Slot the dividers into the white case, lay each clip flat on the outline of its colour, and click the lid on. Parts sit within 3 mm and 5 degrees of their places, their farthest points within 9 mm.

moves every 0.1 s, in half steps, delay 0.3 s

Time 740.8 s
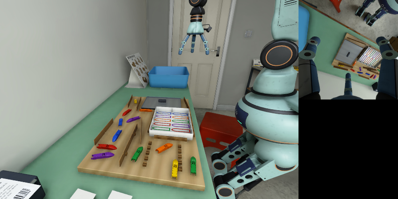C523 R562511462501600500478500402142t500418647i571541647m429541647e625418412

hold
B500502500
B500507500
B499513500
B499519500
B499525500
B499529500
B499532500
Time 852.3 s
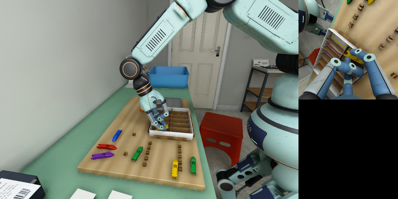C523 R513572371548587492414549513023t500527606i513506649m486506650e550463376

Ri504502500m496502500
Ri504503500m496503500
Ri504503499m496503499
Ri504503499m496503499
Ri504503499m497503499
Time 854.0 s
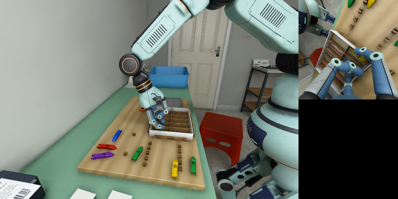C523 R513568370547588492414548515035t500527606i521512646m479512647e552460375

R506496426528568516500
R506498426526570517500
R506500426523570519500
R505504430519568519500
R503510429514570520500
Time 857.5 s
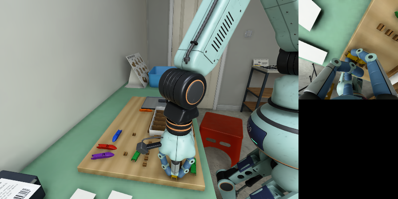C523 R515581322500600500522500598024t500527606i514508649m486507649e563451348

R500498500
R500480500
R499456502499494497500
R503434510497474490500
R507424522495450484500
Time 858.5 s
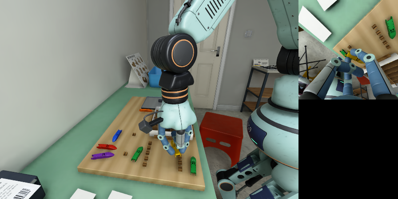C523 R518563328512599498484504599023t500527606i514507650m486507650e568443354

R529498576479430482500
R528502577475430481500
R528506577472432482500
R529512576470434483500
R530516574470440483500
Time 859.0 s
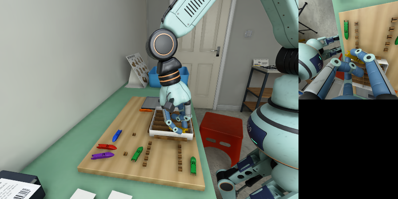C523 R526559347532594494430528566023t500527606i514507650m486507650e569441365

R523520561480460489500
R517522542491480495500
R510516520496492499500
R502506507
hold
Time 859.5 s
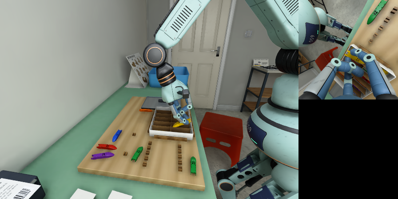C523 R534563367548587492414549516023t500527606i514507650m486507650e563446374

hold
R499512497
R499526497500498500500
R498532499499496502500
R500532500
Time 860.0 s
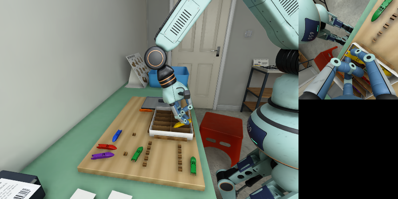C523 R535564368548587492414549515023t500527606i514507650m486507650e562446375

R502524501
R500518500
R500510500
hold
hold
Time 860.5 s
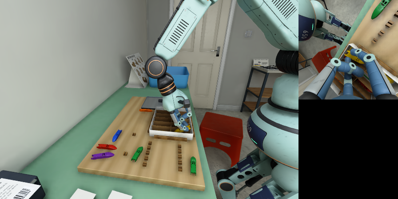C523 R534572368548587492414549513023t500527606i514507650m486507650e559450375

hold
Ri505503500m495503500
Ri504502500m496502500
Ri504502500m496502500
Ri504503499m496503499
Ri504503499m496503499
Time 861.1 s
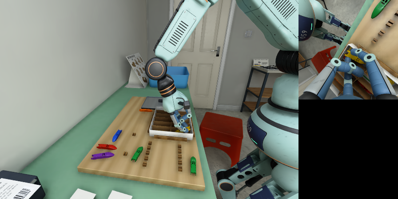C523 R534572368548587492414548513027t500527606i516508650m484508650e559450375

hold
Ri504503499m496503499
Ri502502499
Ri501501499m499501499
Ri500500498m500500498
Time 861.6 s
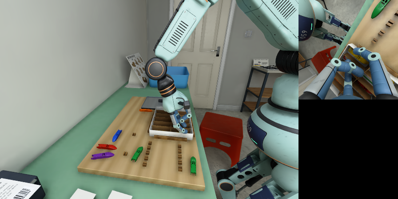C523 R534572368548587492414548513034t500527606i521512649m479511649e559450375

hold
hold
R496478501
R487458502499496502500
R456460506490478509500
R422472511483460518500
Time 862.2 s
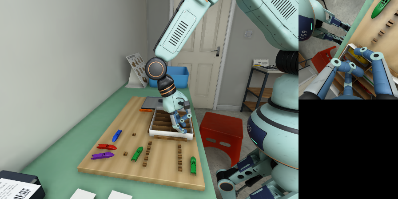C523 R534570368548587492414548513035t500527606i521512646m479512646e560449375

R404484514480448523500
R400492514479440524500
R400498514481434525500
R397500516482432528500
R397502516486432527500
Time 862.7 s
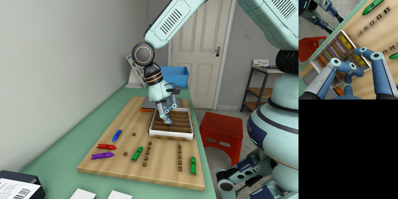C523 R514563370536593495410533473036t500527606i522512646m478512646e558451375

R400502514489432526500
R400508514491430526500
R404516516495432526500
R408532515498436525500
R418546512499442521500
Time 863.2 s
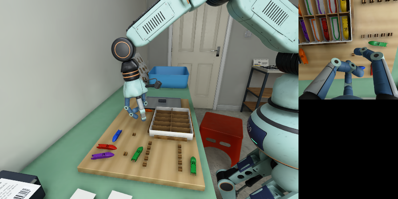C523 R488563374518598498436510423036t500527606i522512646m478512646e553458375

R442552508501462515500
R469544504501484509500
R487526502
hold
R500502500
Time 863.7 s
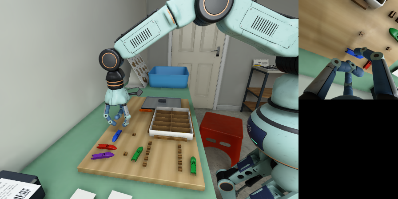C523 R467575377501600501479501402036t500527606i522512646m478512646e544474376

hold
R500502500
R500512500
R500524500
R500526500
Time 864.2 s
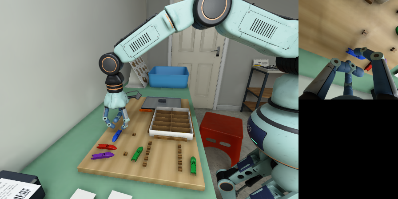C523 R466576378500600501479501402036t500527606i522512646m478512646e544475376

R500520500
R500510500
hold
R500500500
hold
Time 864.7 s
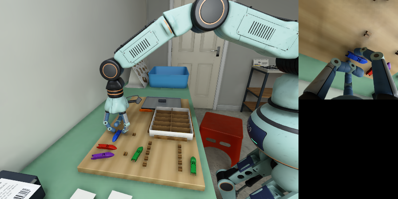C523 R466581378500600501479501402036t500527606i522512646m478512646e542478376

Ri496498501m504498501
hold
Ri496498501m504498501
Ri496498501m504498501
Ri496498501m504498501
Ri496498500m504498500
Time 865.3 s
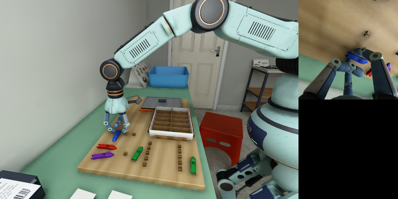C523 R466581378500600501479501402032t500527606i519511647m481511647e542478376

Ri496497500m504497500
Ri495497500m505497500
hold
Rm505498500
Ri494498499m507498498
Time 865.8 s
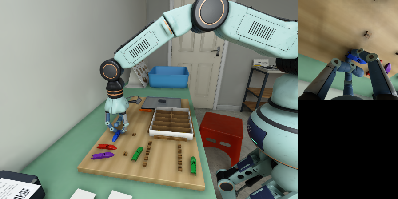C523 R466581378500600501479501402025t500527606i515508648m485508648e542478376

hold
Ri493499498m507499498
R500498500
R500482500
R502458501498504499500
R511434506499514496500
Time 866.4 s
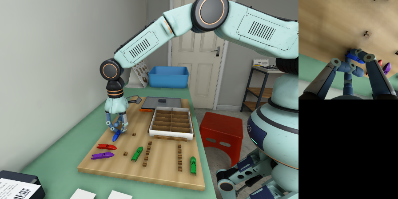C523 R466581377500600501479501402023t500527606i514507650m486507650e542478376

R523418512499526489500
R545424522499540485500
R566440531500550483500
R580464538503554480500
R589484543505554479500
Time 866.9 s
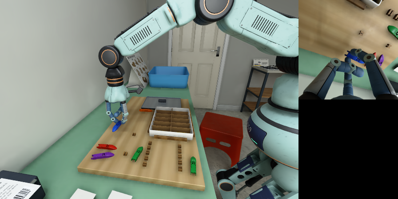C523 R470565379505600500465502406023t500527606i514507650m486507650e547468378

R593496543505554479500
R593498543508554477500
R594500545510554478500
R593502544512554477500
R591502542514552477500
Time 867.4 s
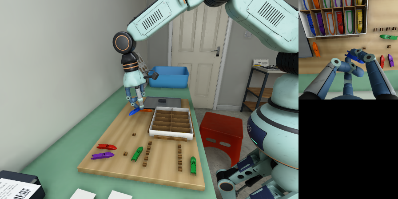C523 R494559390522598496425514435023t500527606i514507650m486506650e556455384

R593502543515552475500
R593502544517552476500
R593504544519550477500
R589510541518542479500
R583516537517534482500
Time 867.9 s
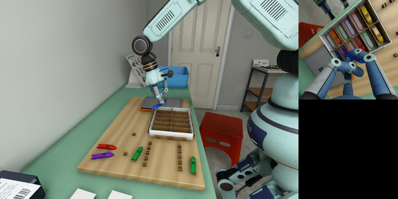C523 R520559402539592493409537481023t500527606i514507650m486506650e563449390

R562520530510520489500
R540520520504508495500
R520514509
hold
hold
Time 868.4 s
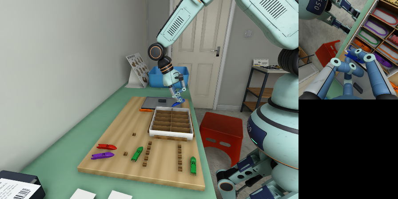C523 R541562411549587491415550515023t500527606i514507650m486506650e566446395

hold
R500514500
R500526500500498500500
R500532500
R500534500500498500500
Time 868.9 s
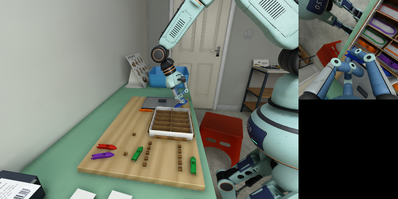C523 R542564412549586491415550515023t500527606i514507650m486506650e566447396

R500526500
R500518500
hold
R500502500
hold
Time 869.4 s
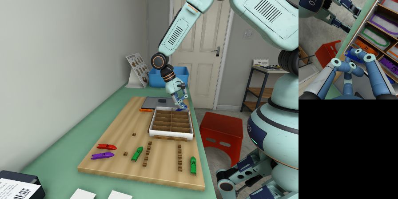C523 R542572412550586492415551514023t500527606i514507650m486506650e562451397

hold
Ri505503500m495503500
Ri504502500m496502500
Ri504502500m496502500
Ri504503500m496503500
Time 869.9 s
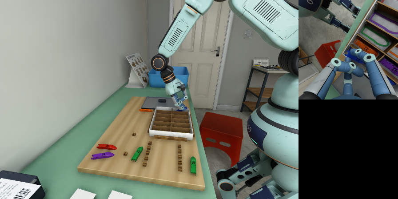C523 R542572412550586492415550514023t500527606i514507650m486507650e562452397

Ri504503499m496503499
Ri504503499m496503499
Ri504503499m496503499
Ri501501499
Ri500500499m497503499
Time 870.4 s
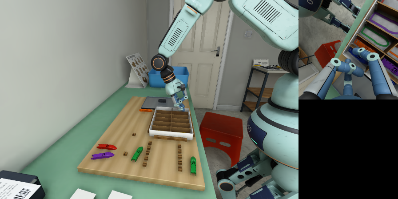C523 R542572412550586492415550514033t500527606i520511649m480510649e562451397

Rm497504499
hold
Rm500502499
R498498499m502500499
R496480499i500500499m503498499
R491462495498496499500m503497500
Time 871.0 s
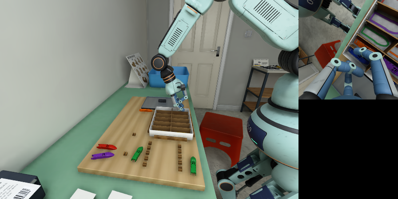C523 R542572412550586492415550514036t500527606i521512648m477514647e562451397

R465460478492482506500m501498500
R440470460483466511500
R431482455476450513500i500501500
R431492455471440516500
R433498456470436519500
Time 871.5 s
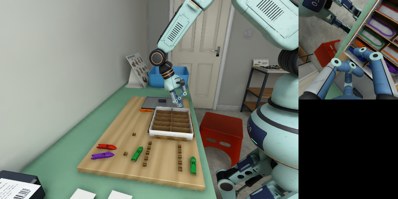C523 R539566410549587492413549508034t500527606i521512647m479512647e564449394

R435500456472434520500
R435500456475432519500
R435500456475432517500
R435500456477432518500
R435502456479430518500
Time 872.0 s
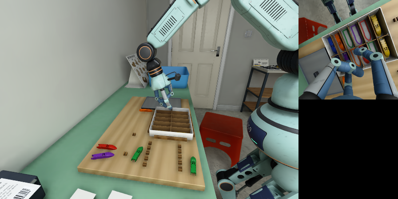C523 R518564397538592494422528444034t500527606i521512647m479512647e559451386

R436500459482432517500
R434500458483432518500
R435500456485430518500
R435500456487428519500
R435500456488428517500
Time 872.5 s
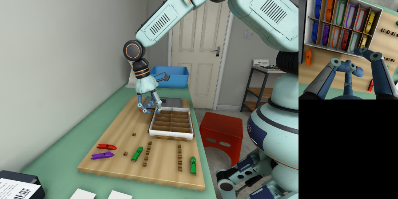C523 R500564385526596496472504404035t500527606i521512647m479512647e555456380

R436500459490430516500
R434500458493428514500
R435502456495428515500
R437502457495430515500
R437504457497428516500
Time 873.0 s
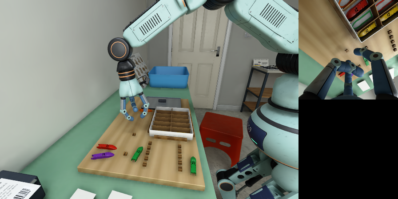C523 R481564373513599499539494408035t500527606i521512647m479512647e549464374

R436510459499428515500
R437518457501428515500
R436532459502436513500
R441544463502446511500
R458548473504466508500
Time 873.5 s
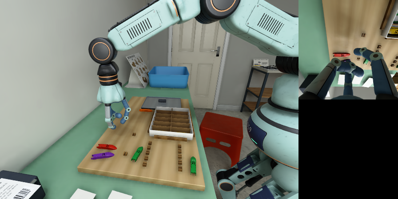C523 R465565363502600500585498448034t500527606i521512647m479512647e545473369

R475540485
R490522492499498502500
hold
hold
hold
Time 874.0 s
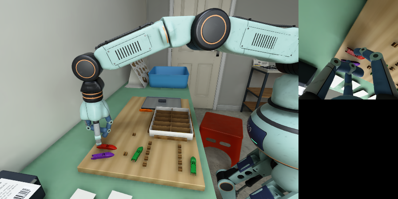C523 R451576354495600502599506485035t500527606i521512647m479512647e538493363

R497512501
R497524503499500502500
R499526502
R500518500
R500510500
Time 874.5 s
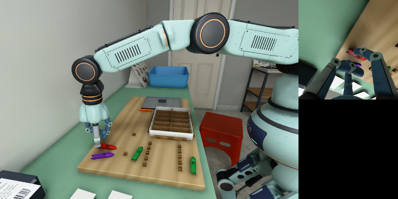C523 R451577354494600502599506486035t500527606i521512647m479512647e538494363

hold
hold
Ri496497501m504498501
hold
Rm504498501
Ri496498501m504498501
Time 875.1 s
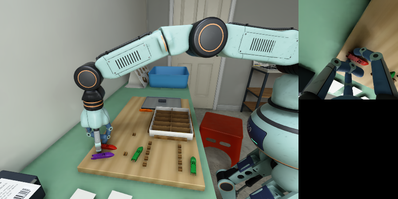C523 R451581354493600501599507486035t500527606i521512647m479512647e538496363

Ri496498500m504498500
Ri496498500m504497500
Ri496498501m505497500
Ri496498500
Ri496498500m504498500
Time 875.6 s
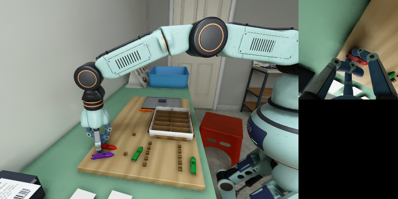C523 R451581354493600501599507486026t500527606i515509648m485509648e538496363

R500502500i494497499m506498500
Rm506499499
hold
R500500500m506499498
R500480500500502500500
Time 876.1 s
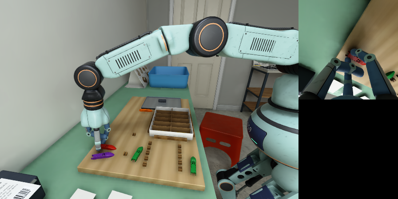C523 R451581354493600501599507486023t500527606i514507650m486507650e538495363

R502454501500506500500i494499498
R511432504498526495500
R525422507497550490500
R538432511496566486500
R550450513497574484500
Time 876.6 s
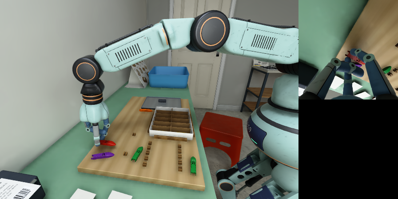C523 R452572355495600501597506477023t500527606i514506650m486507650e539490364

R560468516499578485500
R568480519501578484500
R569490520504576482500
R568498519506576483500
R570502518508578482500
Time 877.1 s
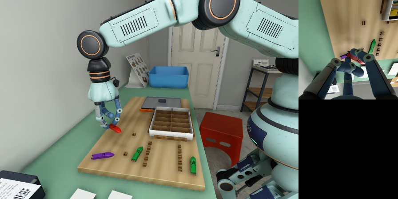C523 R467559358507600499560495420023t500527606i514506650m486507650e545473367

R570500518509576480500
R571500520511576480500
R569500520515576482500
R570500518517574481500
R568500519517574481500
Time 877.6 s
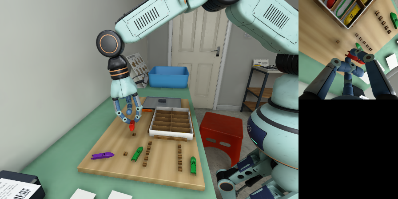C523 R484559363520598497499497400023t500527606i514506650m486507650e550463370

R569500520520574479500
R569500520524574479500
R568500517526572479500
R570502518526572479500
R569502520528570480500
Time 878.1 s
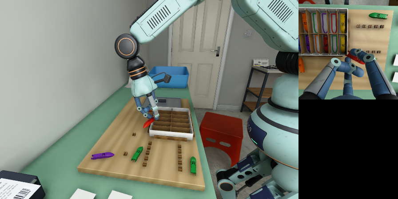C523 R506559369535593495431522431023t500527606i514506650m486507650e556453374

R569504520531568479500
R574510519531566479500
R574514519528558480500
R562520517519536488500
R546522514509516492500
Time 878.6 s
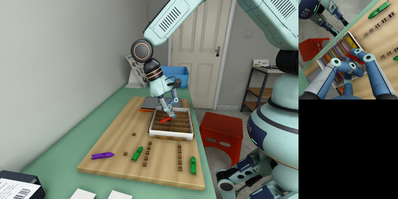C523 R524560373546588492412546489023t500527606i514506650m486507650e560449376

R523514506
hold
R500500500
R500500500502500501500
hold
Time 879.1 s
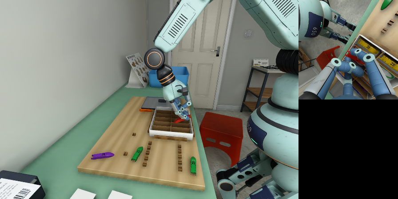C523 R537564376552585491416553515023t500527606i514506650m486507650e562447379

hold
R500514500497500501500
R499526502
R499532502499498502500
R498532499
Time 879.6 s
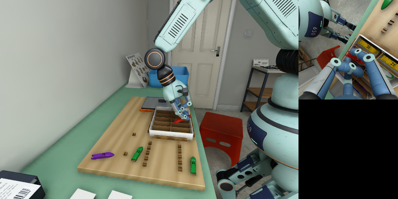C523 R537565376551585491416552515023t500527606i514506650m486507650e562447379

R501526498
R500518500
R500508500499500502500
hold
hold
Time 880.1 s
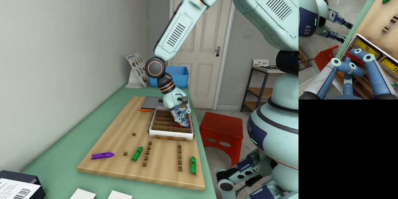C523 R536572376551586491415551515023t500527606i514506650m486507650e558451379

hold
Ri505503500m495503500
Ri504502500m496502500
Ri504502500m496502500
Ri504503500m496503500
Ri504503499m496503499
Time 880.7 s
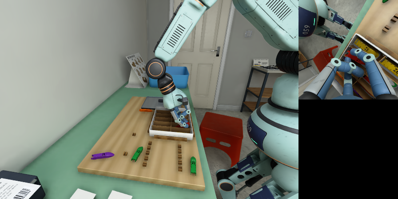C523 R536573376550586491415551514025t500527606i515507650m485507650e559451379

Ri504503499
Ri503504499m497502499
Ri503504499m499501499
Ri503505499m499502499
Rm500501499
